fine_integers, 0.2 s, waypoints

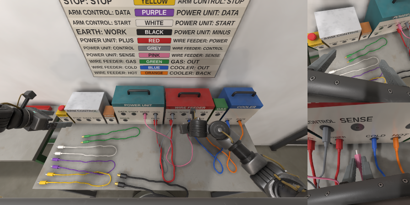R 508 -187 110, 50 5 -87, 18 -98 5, 15. L 440 415 315, 50 -28 -82, -48 -88 0, 110. Base. Head 0 51. Camera 126 0 821, 62 0 -78, 0 -100 0
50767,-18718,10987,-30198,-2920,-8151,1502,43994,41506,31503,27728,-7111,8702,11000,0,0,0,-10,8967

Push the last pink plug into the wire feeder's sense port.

52847,-18588,13927,-30378,-665,-8053,40,43999,41489,31482,27725,-7108,8705,11000,-32,0,-7,-10,8956
